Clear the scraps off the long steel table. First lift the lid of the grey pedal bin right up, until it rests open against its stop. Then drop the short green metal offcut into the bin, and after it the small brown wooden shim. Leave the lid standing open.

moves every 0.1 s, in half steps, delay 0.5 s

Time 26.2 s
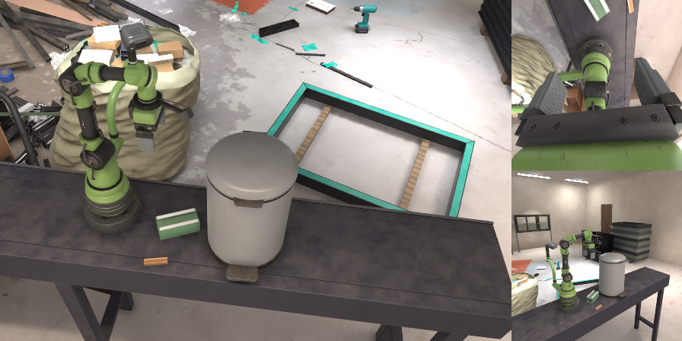C547 R445701471500600500491500400094

hold
R504502496503504497500
R512506489507510493500
R520510481514518489500
R528514474520524484500
R533514468525528479500
R535514464526530475497
R538514461528532474500
R538512461528534474500
R539512460528534474500
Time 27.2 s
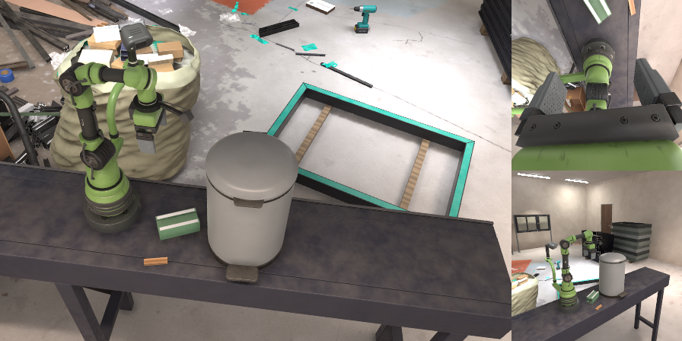C547 R447702470503600503487504401094

R539512460529534472494
R539512460529534472500
R539514460529534472494
R539514457528534474500
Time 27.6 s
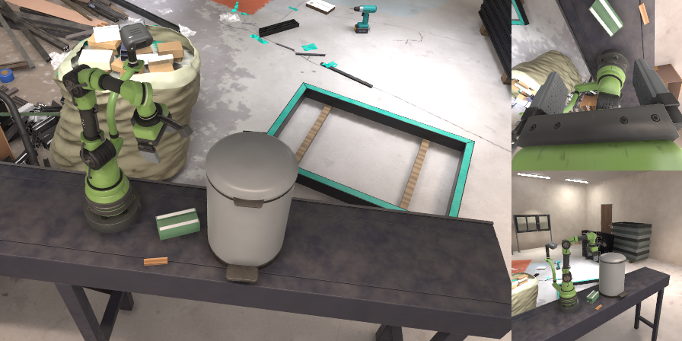C547 R452704465515598516474519405091

R539516457526536475493
R539518457526536475500
R541518459526536475494
R541518461529536475500
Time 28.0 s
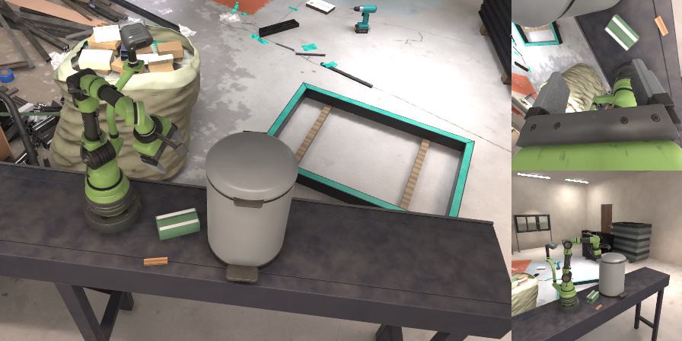C547 R458706459532591526461538416085

R541516464529536475493
R541514464530534474500
R541510464529534472494
R539510463529532472500
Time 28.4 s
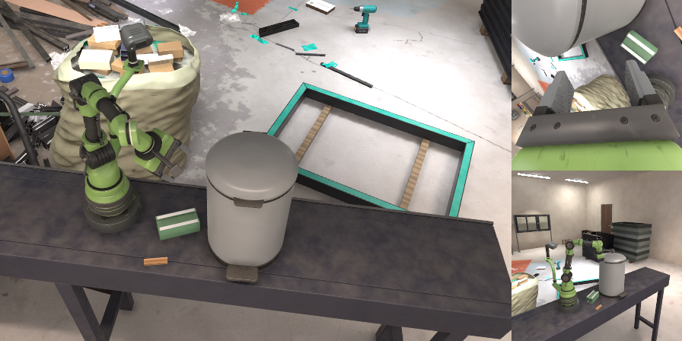C547 R464708452549581531453555431072

R539508460529532472497
R539508454529532472500
R541508450528532471500
R545510446528532471500
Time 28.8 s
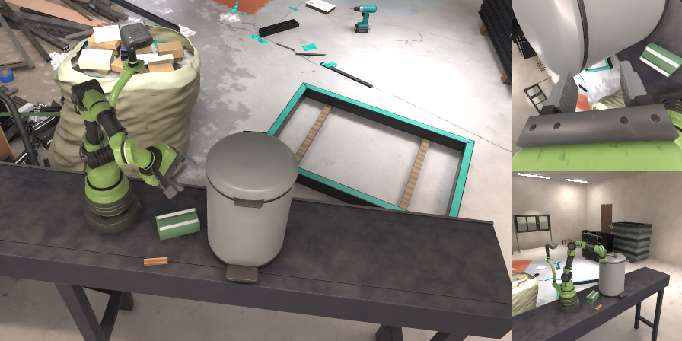C547 R470711446565569532450571450059

R551512443526534470500
R560512444525534471500
R569514448522534474500
R573512458520532478500
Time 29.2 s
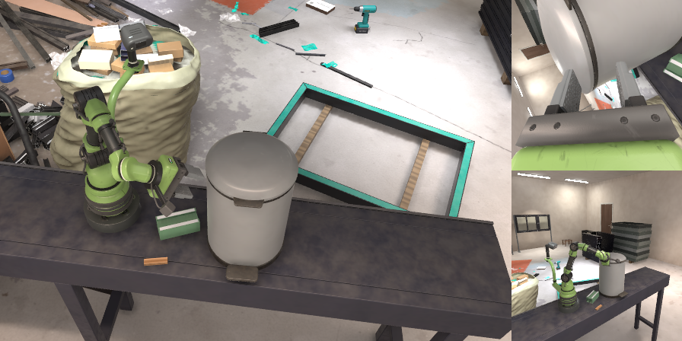C547 R477712440579553529455584470050

R573510469517530481500
R557506482513522485500
R536502491507514490500
R517500498
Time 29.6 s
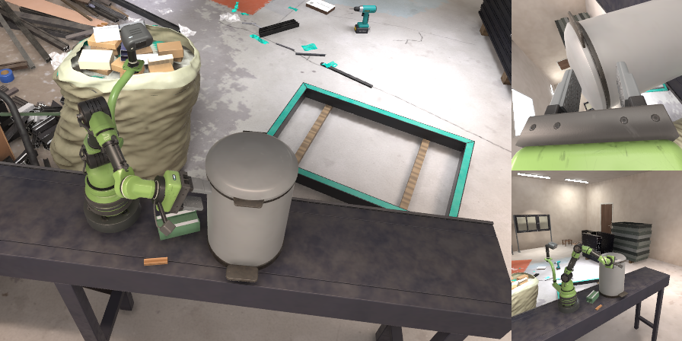C547 R484714432591536521465593490050

hold
R503500500
hold
hold
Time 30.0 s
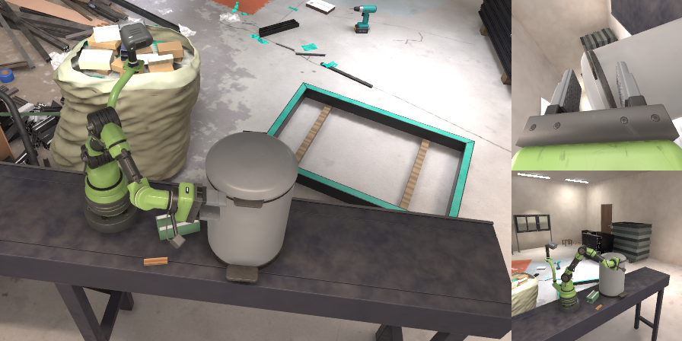C547 R495716426597524509475597504050

R510500502503502500500
R524502502506506497488
R538504502509512495500
R544504503510514493481
R541504503510514493500
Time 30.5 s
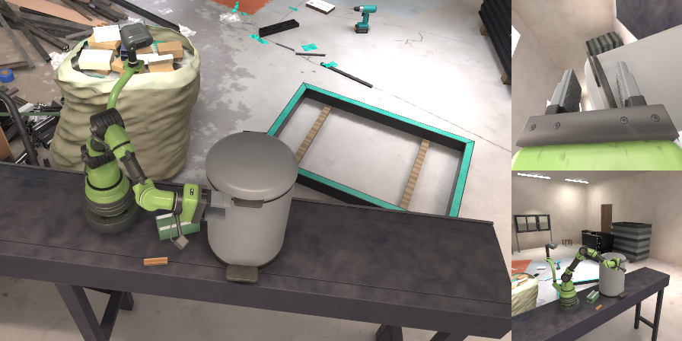C547 R497716426597522506478597506050

R535504502509512495492
R527496502
R516484502497506497500
R507470502489504500500
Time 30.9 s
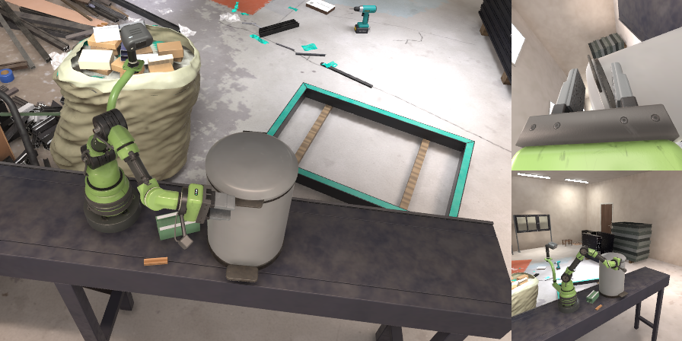C547 R501716426598520504479597510029

R503458503483502500500
R501442504475502499500
R501428510470500498500
R501412516463500499500
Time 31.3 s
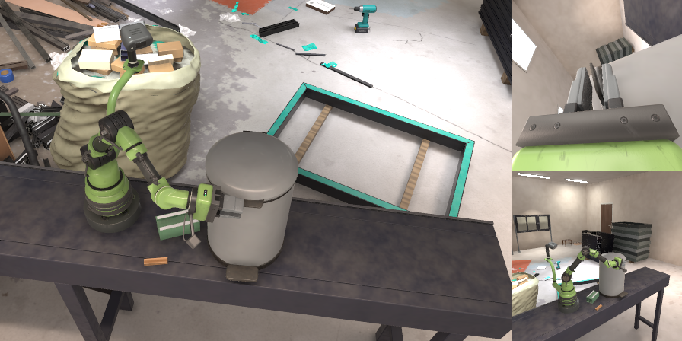C547 R506716426598518499483597515018

R501402521458500499500
R501392530455500499500
R502386537452500499500
R503386547449500499500
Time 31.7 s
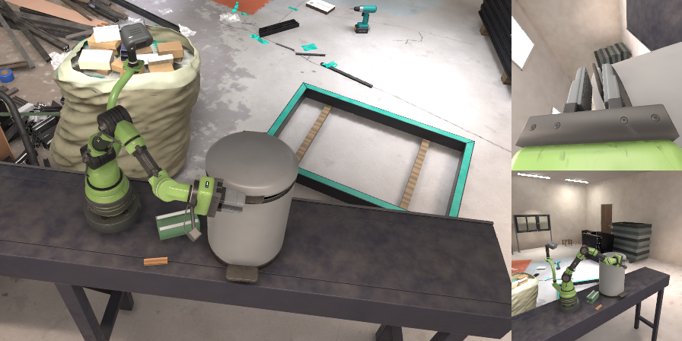C547 R506710427598517496483598506018

R503388555449500499500
R503390564448500500500
R502394569448498500500
R504402574450498500500
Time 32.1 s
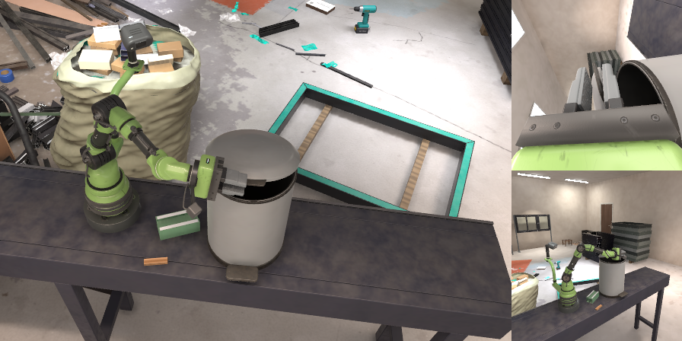C547 R507695430598516492483597484018

R504412574453498500500
R502424572456500500500
R502434569460500502500
R504444568463500502500
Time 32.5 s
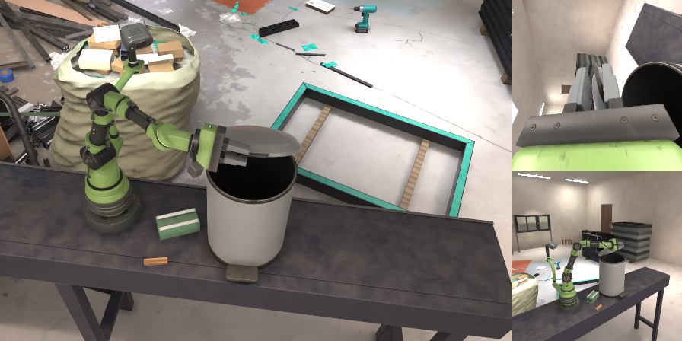C547 R507679439598513489483589459018

R504450565466500502500
R504456565466500502500
R502460567467500503500
R502462569466500502500
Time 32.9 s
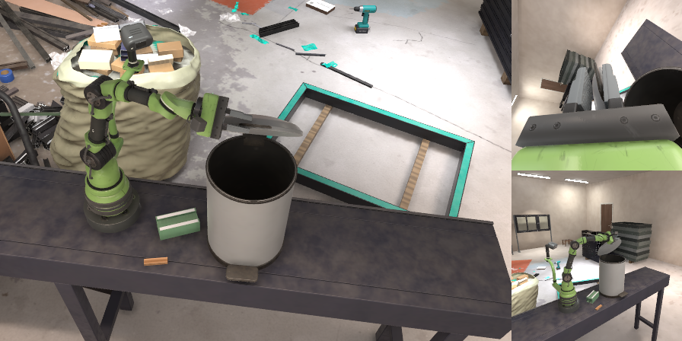C547 R508665450598511486483576438018

R504464574466500502500
R505466581462500503500
R505468586460502505500
R505472595456502503500
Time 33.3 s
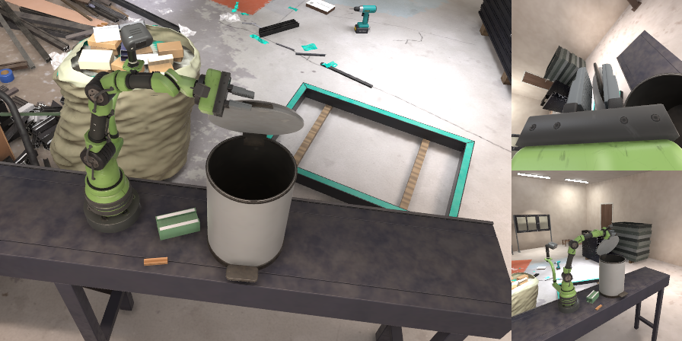C547 R508658460598510485482563425018

R504474601455502502500
R506478602455502502500
R504484598458502502500
R505490586462502500500
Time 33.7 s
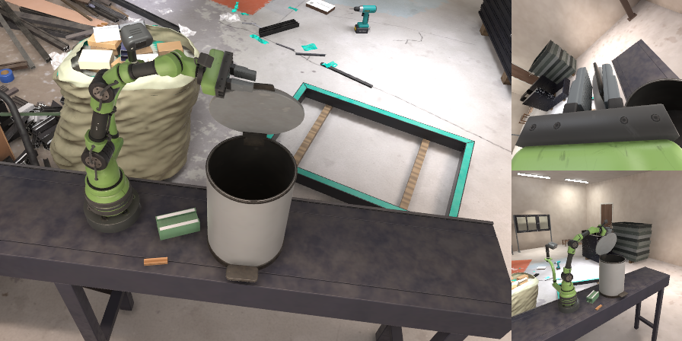C547 R509652472598509483481548414018

R505496575467502501500
R504500562473500501500
R503500550479500501500
R502502534484500501500
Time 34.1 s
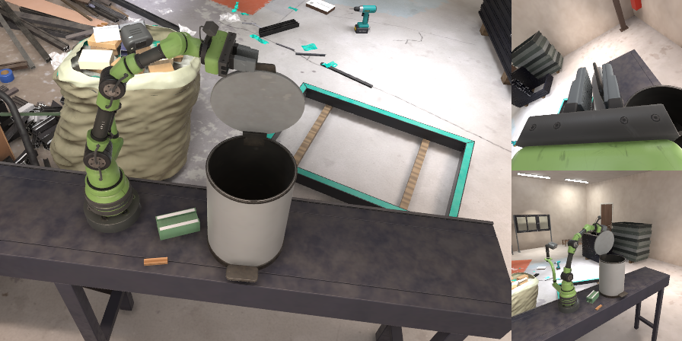C547 R510649487598506480480526406018

hold
hold
hold
hold
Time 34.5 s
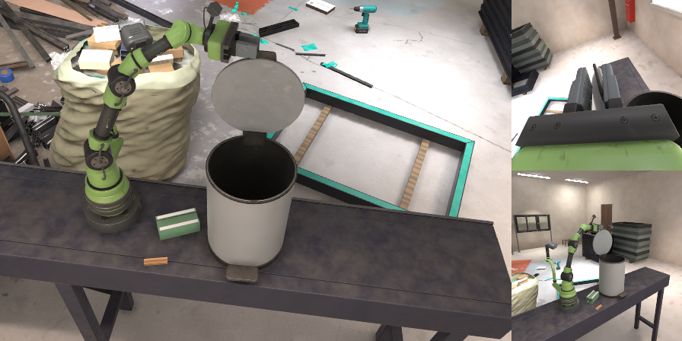C547 R511648499598503479479509403018

hold
hold
R500500500503500500526
R499502499501500501540
